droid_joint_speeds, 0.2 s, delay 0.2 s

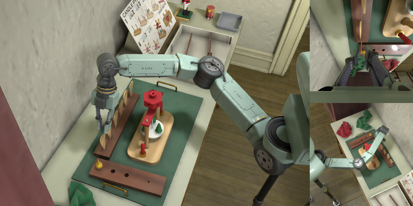R joints 56 101 -83 72 -64 89 122, 818 -114 934, 7 34 -94, -98 22 0, 19. Torso joints 605. Base. Camera 589 618 1910, 4 -66 -75, -100 -9 3

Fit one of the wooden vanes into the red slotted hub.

[0.00, -0.08, -0.06, 0.09, -0.06, -0.11, 0.04, 0.84, 0.000, 0.000, 0.000, 0.00]
